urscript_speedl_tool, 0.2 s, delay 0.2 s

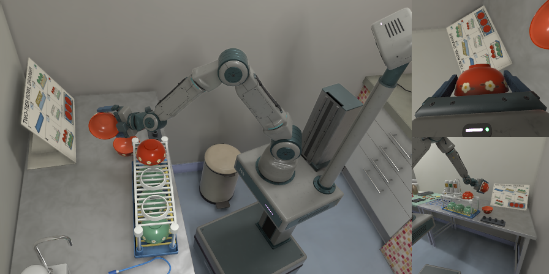R -275 992 978, -86 42 29, 37 91 -20, 107. Base. Camera 2047, 8 72 69, 99 -11 0

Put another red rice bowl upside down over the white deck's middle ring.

speedl(in_tool([-0.097, -0.037, -0.200, 0.14, 0.20, -1.31]), a=5)
rq_move(28)
set_base([0.000, 0.000, 0.00])
